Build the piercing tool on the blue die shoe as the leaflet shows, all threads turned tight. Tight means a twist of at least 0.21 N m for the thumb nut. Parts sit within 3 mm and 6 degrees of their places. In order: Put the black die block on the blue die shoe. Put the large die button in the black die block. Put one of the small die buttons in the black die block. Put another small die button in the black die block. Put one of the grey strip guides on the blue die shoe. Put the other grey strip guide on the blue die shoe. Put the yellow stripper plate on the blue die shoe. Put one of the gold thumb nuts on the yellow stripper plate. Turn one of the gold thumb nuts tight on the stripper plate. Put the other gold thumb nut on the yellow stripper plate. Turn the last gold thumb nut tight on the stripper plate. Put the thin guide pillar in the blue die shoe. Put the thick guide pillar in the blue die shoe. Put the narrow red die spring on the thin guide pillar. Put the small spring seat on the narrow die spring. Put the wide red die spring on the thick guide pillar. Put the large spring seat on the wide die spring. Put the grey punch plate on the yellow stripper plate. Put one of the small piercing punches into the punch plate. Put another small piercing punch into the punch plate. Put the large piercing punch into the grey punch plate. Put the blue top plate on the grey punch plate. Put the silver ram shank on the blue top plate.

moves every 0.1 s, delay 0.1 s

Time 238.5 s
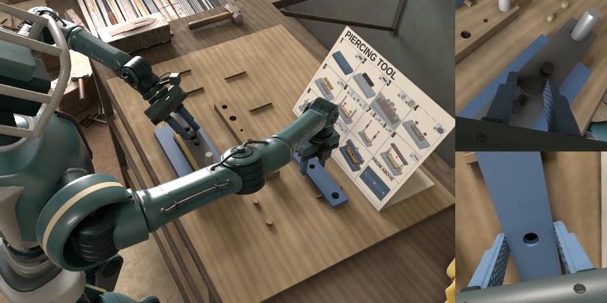C549 R555759460500600499589501546050e506690406 L474733469563565458445500417031e374687528

R500500500500500500490
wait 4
R499495500 L500494499
R498488500 L499488500501500501500
R493477501 L494482504502500503500
R487467502 L487477508503500505500
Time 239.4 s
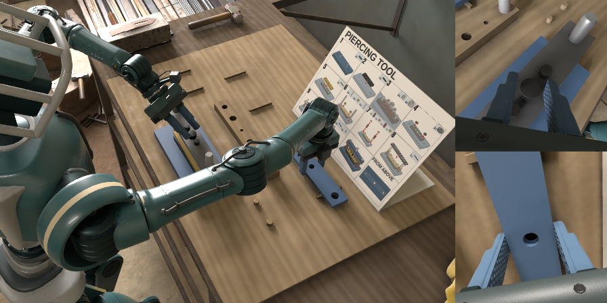C549 R555757460499600499589501546050e508687404 L474730469562566458445500417031e373685528

R474461503e510467478 L476475515506500509500
R464463504e508467477 L467477522509500514500
R455467506e505472480 L460479528512500518500
R449471506e502475485 L455481532513500522500
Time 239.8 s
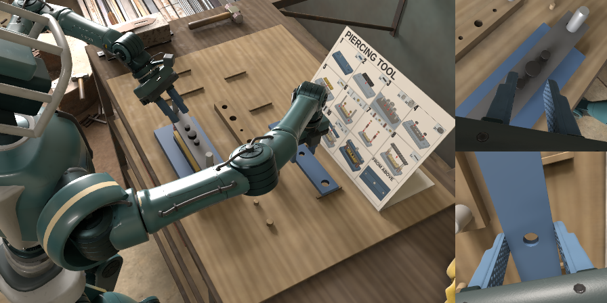C549 R540742462500600499589501546050e511674394 L460719479548582469445500416031e366674528

R446473507e500479489 L453481533514500524500
R445475506e498481494 L452481533515500523500
R445475507501500501500e496480499 L455482532513500521500
R445475507e494480503 L459485529511500518500
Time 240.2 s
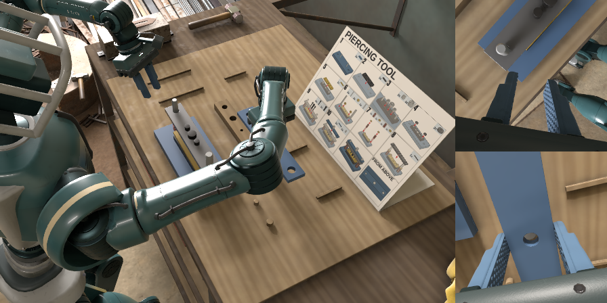C549 R519734464500600499589501545050e510665391 L443712493521597487445500416031e361663527

R444475507e493482505 L466490525509500514500
R444475507e491483510 L472496520506500510500
R446476507e489483512 L481502514504500507500
R450478506e488484514 L489507508503500505500
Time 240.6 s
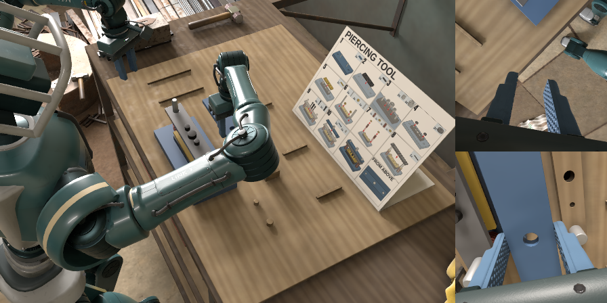C549 R495725467500600499589501545050e507658395 L429708503503600498445500416031e356661526

R456483505e489487513 L495506503
R463489504e490490513
R472497504e493496511
R482503503e495500509
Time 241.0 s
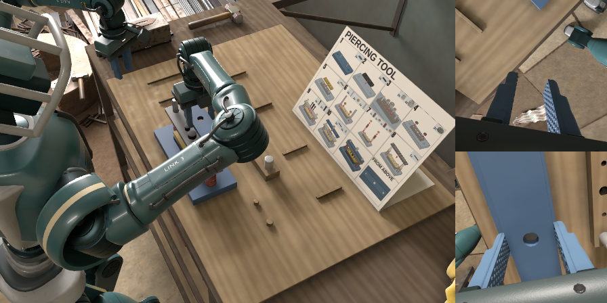C549 R476720470500600499589501545050e503654401 L427710504500600500445500416031e356661526

R492504501e498501504
R497502500e500501501
hold
hold
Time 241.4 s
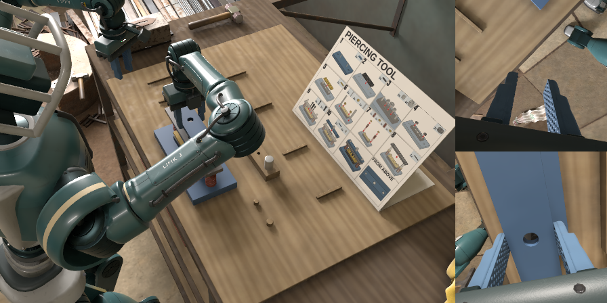C549 R473723470499600499589501546050e502655402 L427710504500600500445500416031e356662526

hold
hold
R500498499
R500500498
R500500498
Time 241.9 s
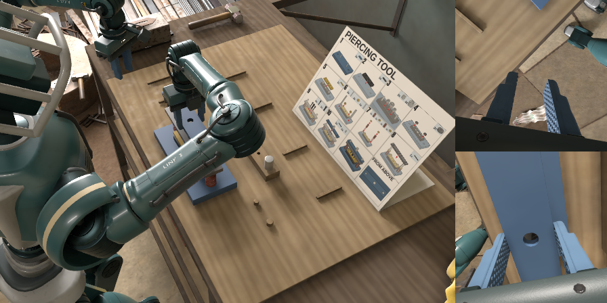C549 R473724470499600499589501546050e502655402 L427710504500600500445500416031e356662526

hold
R500497500
R500498500
R500499500
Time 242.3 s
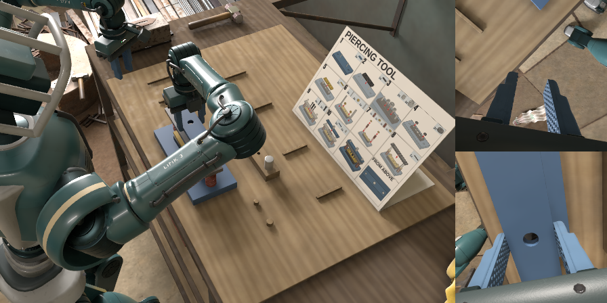C549 R474724470499600499589501546050e503656402 L427710504500600500445500416031e356662526

R499500500
hold
hold
hold
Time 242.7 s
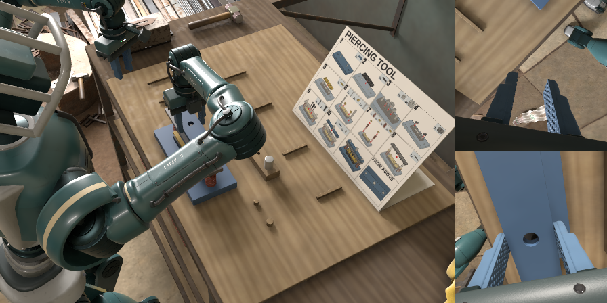C549 R474725470499600499589501546050e503656402 L427710504500600500445500416031e356662526

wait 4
R499498500
R499501500
R500504499
R500506499
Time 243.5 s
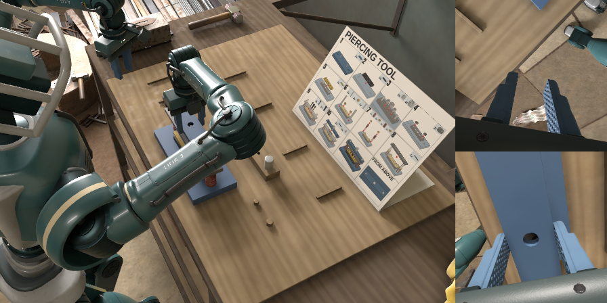C549 R473727470499600499589501546050e503657403 L427710504500600500445500416031e356662526

R500508499
R499507500500500499500
R499503500
R499503499500500500510
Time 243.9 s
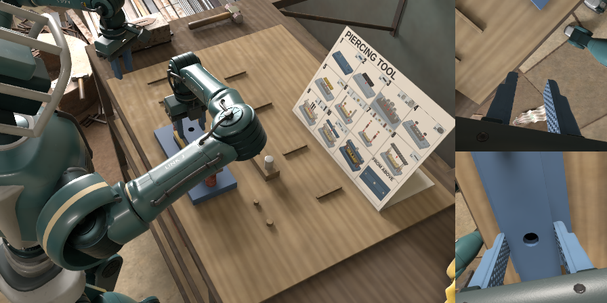C549 R473732470500600499589500545050e503659404 L427710504500600500445500416031e356662526

R500501499500500500507
R500501499500500500500
hold
R500500499
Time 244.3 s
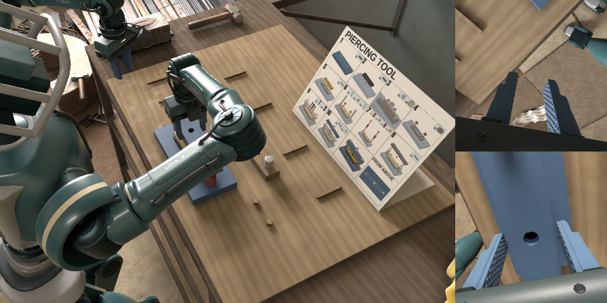C549 R473732470500600500589500545057e503659404 L427710504500600500445500416031e356662526

R500495499
R501489500
R506482499500502500500
R513478497500504500482
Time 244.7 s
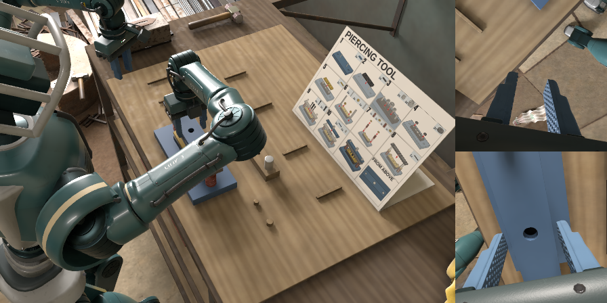C549 R474727469500600500590500544057e503657402 L427710504500600500445500416031e356662526

R527480494500506500500e504491484
R540485492500509500500e507494479
R550492490500512500500
R554497489500514500500
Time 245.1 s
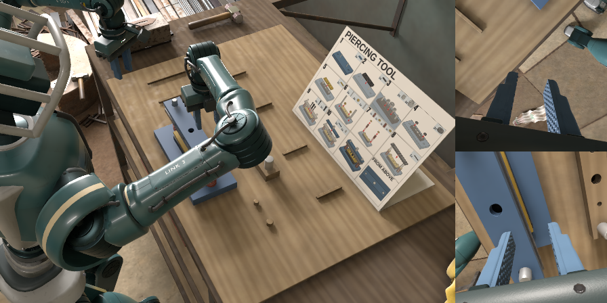C549 R491720466500600500595500532039e506655393 L427710504500600500445500416031e356662526

R555502488500515500500
R554506489500516500500
R551514490499515500500
R545521491499513500500
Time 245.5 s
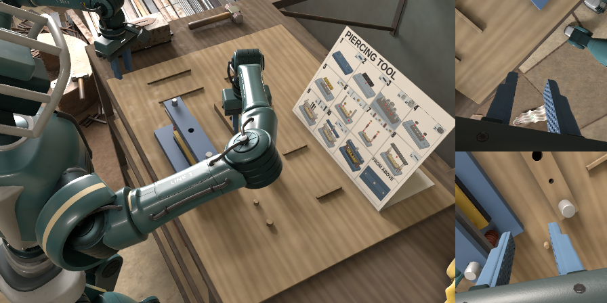C549 R514723461499600500600501509039e510660387 L427710504500600500445500416031e356662526

R533527493500510500500
R521529496501508499500
R511527498500505499500e502510502
R504522499500503499500e501506503
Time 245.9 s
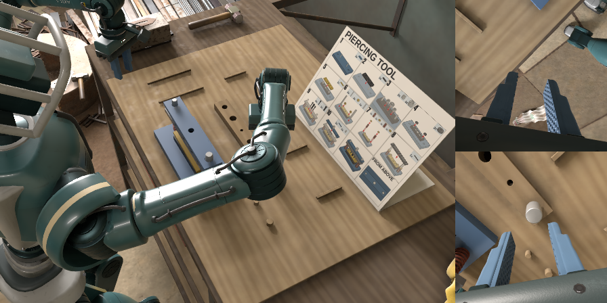C549 R525736459499600499600501496039e512666387 L427710504500600500445500416031e356662526

R501514500
R500507500500501500500
R500502500
hold
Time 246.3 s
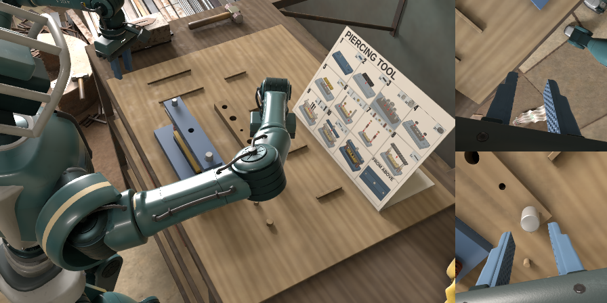C549 R525740458500600499600500494039e512667387 L427710504500600500445500416031e356662526

R500500500
hold
hold
hold
R500500501
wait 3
R500506500
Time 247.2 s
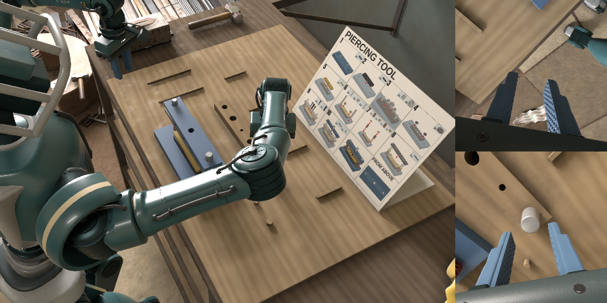C549 R525740459500600499600500494039e512667387 L427710504500600500445500416031e356662526

R500513501
R500520501
R500523501500499500500
R500522500
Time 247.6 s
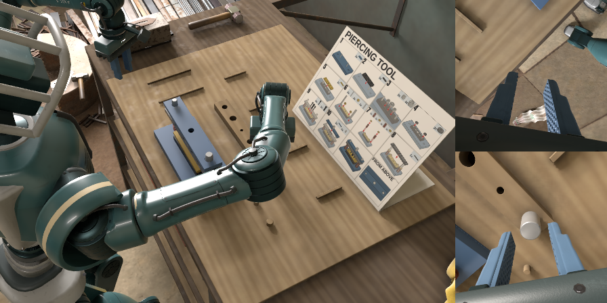C549 R525746459500600499600500495039e513671389 L427710504500600500445500416031e356662526

R500518500
R500511500
R500505500500500500461
R500502500
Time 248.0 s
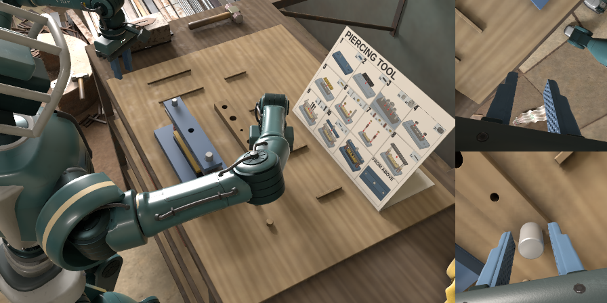C549 R525753459500600499600500495039e513674390 L427710504500600500445500416031e356662526

hold
hold
hold
hold
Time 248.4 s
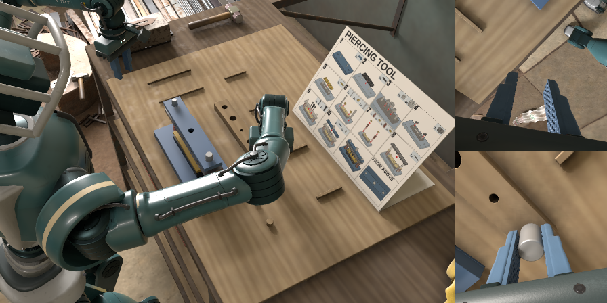C549 R525753459499600499600501495024e513674390 L427710504500600500445500416031e356662526

R500499500
R500494500
R500486500
R497476500500499500500
R493468501500496500500
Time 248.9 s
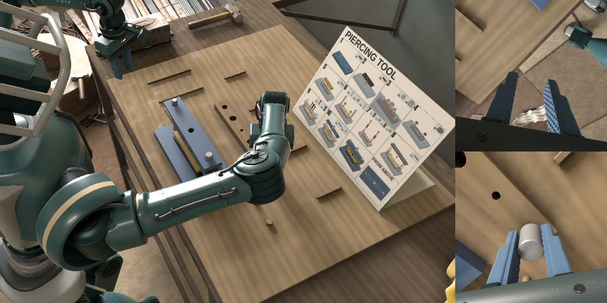C549 R525748459499600499600501496024e513671388 L427710504500600500445500416031e356662526

R482464504500493500500
R471464506500490500500e495478500
R461467508500487500500e493478504
R454471510500486500500
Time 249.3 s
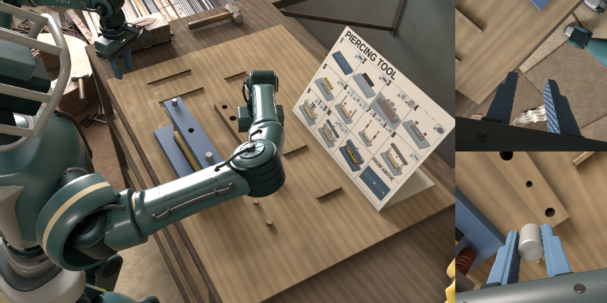C549 R513732462500600500599500511024e511662388 L427710504500600500445500416031e356662526

R450477510500485501500
R450481510500485501500
R451483510500486500500
R452485510500488500500
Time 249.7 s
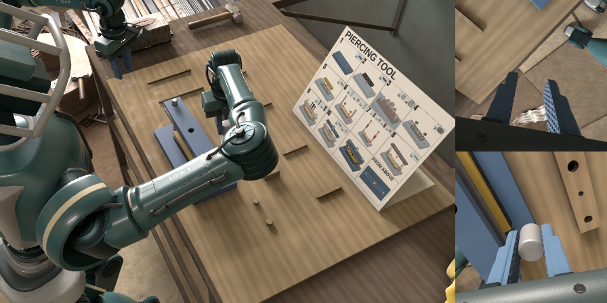C549 R488722467500600500594500535024e507657394 L427710504500600500445500416031e356662526

R458489509500490500500
R465495507500493500500
R475502505500495501500e492496513
R484507503500497501500
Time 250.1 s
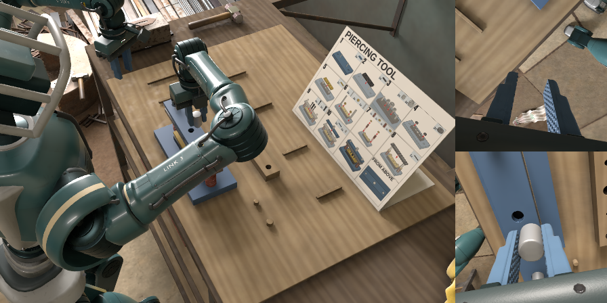C549 R475721470500600500590500544024e503654401 L427710504500600500445500416031e356662526

R492507502500498500500
R498505501
R500502500
hold
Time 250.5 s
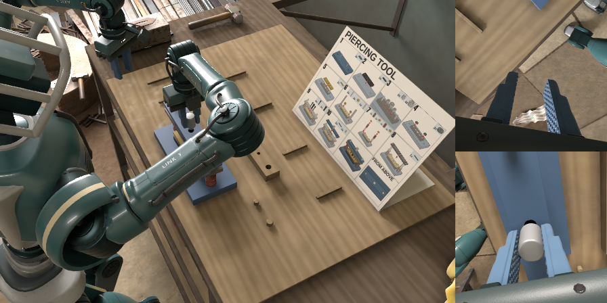C549 R473723470500600500589500546024e502654402 L427710504500600500445500416031e356662526

hold
R500502500
R499504500499500500500
R499503500
R500502500
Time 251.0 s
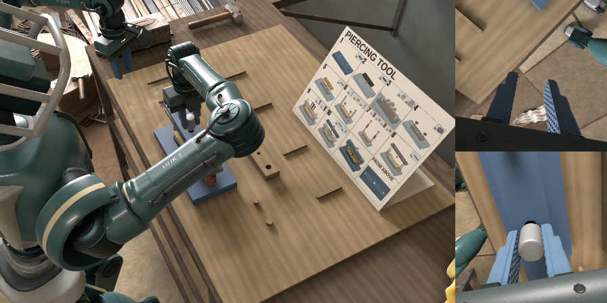C549 R473724470500600499589501546024e502655403 L427710504500600500445500416031e356662526

hold
R500502500
R500503500
R500503500
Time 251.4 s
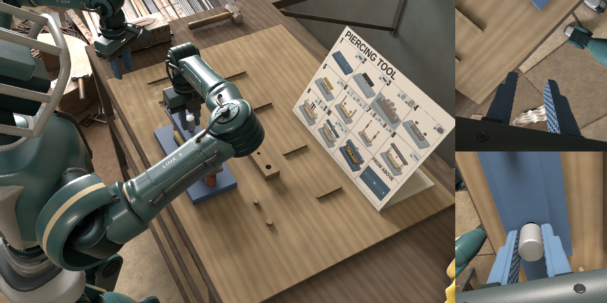C549 R473725470500600499589501546024e502656403 L427710504500600500445500416031e356662526

hold
hold
hold
R500503500
R500505500
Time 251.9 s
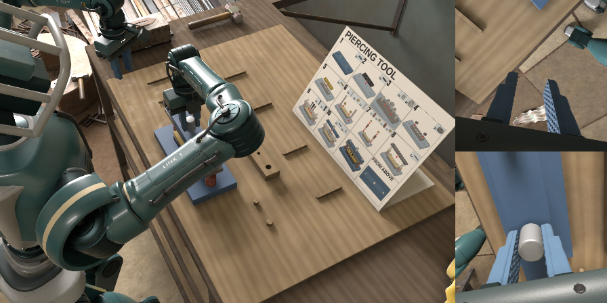C549 R473727470500600499589501546024e502656403 L427710504500600500445500416031e356662526

R500505500
R500503500500500499510
R499501499500500500508
hold
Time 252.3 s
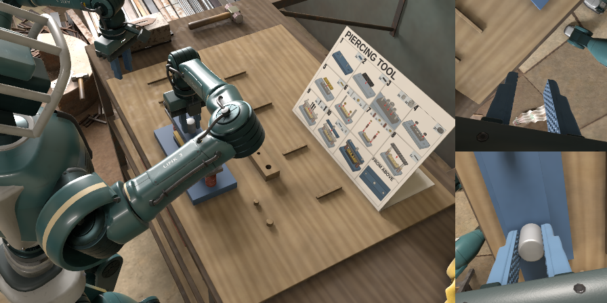C549 R473728470500600499589500546032e502657404 L427710504500600500445500416031e356662526

R500501500
R500499500
R500492500
R501483500500500499528
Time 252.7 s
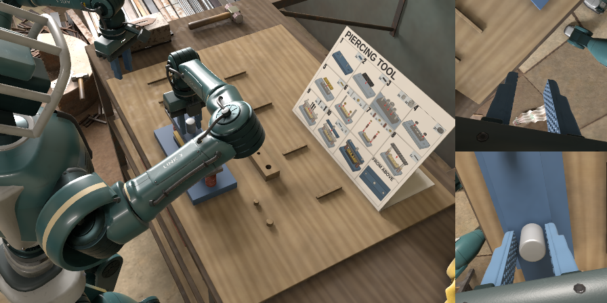C549 R473728470500600499589501546032e502656403 L427710504500600500445500416031e356662526

R504474498
R508468494
R521469484
R535473475500500501500 L500500500
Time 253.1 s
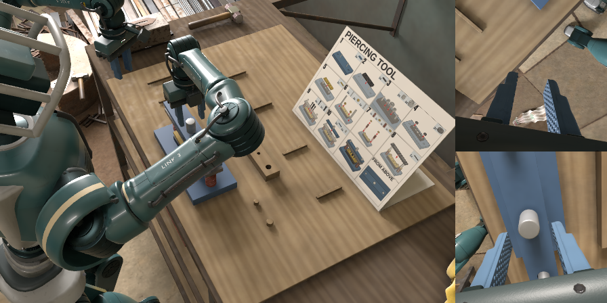C549 R476716468501600499589500546055e503651397 L427710504500600500445500416031e356662526

R542478469e513495459
R544482468
R541485470500500500500
R537488473
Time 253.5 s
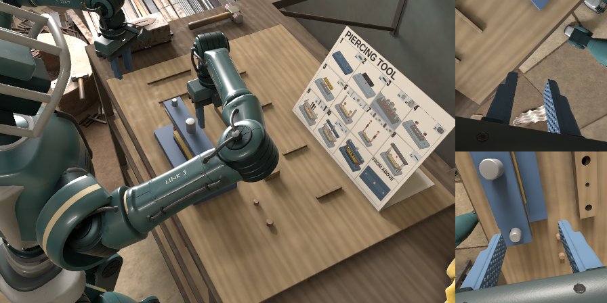C549 R494706454500600499589501546060e508651379 L427710504500600500445500416031e356662526

R532493477
R526498481
R518504487
R510509493
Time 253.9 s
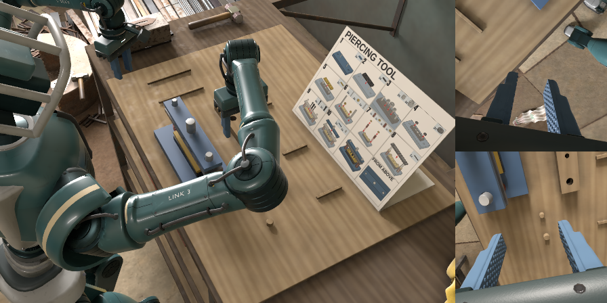C549 R507704445500600500589501546060e510654370 L427710504500600500445500416031e356662526

R504507497
hold
hold
hold
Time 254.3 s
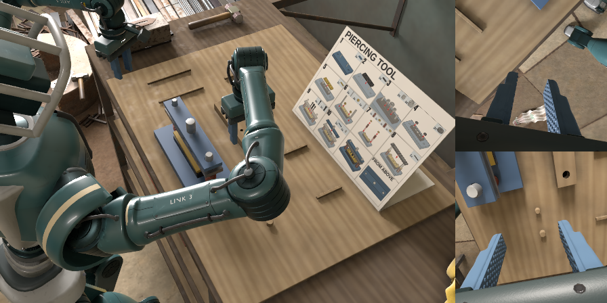C549 R509706443500600499589500546060e511655369 L427710504500600500445500416031e356662526

hold
hold
hold
hold
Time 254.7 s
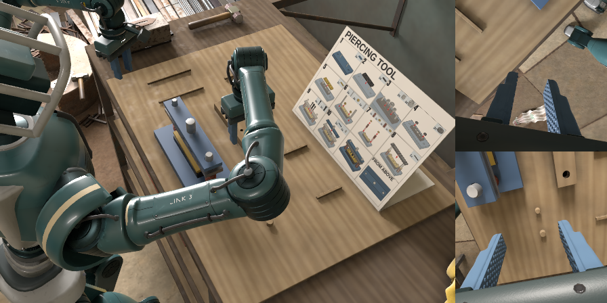C549 R509706443500600499589500546060e511654369 L427710504500600500445500416031e356662526

hold
hold
hold
hold
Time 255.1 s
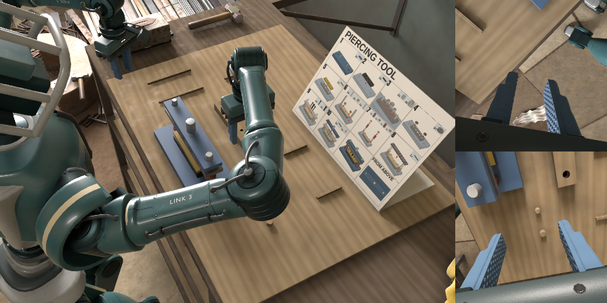C549 R509706443500600499589500546060e511654369 L427710504500600500445500416031e356662526

done
